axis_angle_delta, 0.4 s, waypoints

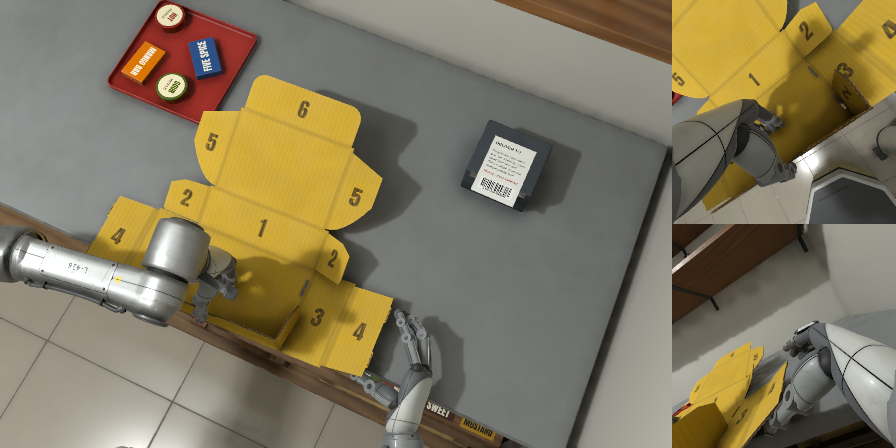R 593 -369 46, 51 82 -25, 84 -41 35, 104, tips 9 -11 133, 25 113 135, 6 112 136, -11 113 131. L 537 -98 49, -52 0 -86, -86 -1 52, 70, tips 15 -28 133, 25 -113 135, 7 -115 134, -11 -113 131. Base. Camera 327 -431 1253, 33 16 -93, 42 -91 -1

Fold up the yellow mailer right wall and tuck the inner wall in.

right position: 3.6 2.9 1.9; rotation: 0.47 0.88 0.05 16.1; thumb: 0.0 0.1 0.0; index: 0.0 -0.1 0.0; middle: 0.0 -0.1 0.0; ring: 0.0 0.0 0.0
left position: 0.0 0.1 -1.3; rotation: -0.11 0.99 -0.02 2.9; gripper: 7.0; thumb: 0.2 -1.1 -0.2; index: 0.1 0.0 0.0; middle: 0.2 -2.2 -0.5
base: 0.0 0.0 0.0
